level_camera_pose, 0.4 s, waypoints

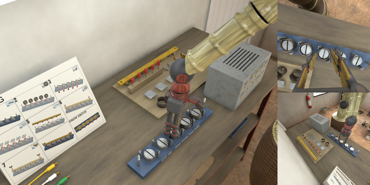R 139 827 705, 0 100 0, -47 0 -88, 56. Base. Camera 1740, 0 67 74, 100 0 0
R535707426500600500453500412056 B500500500

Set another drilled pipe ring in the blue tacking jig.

R536700436500600500445500416063
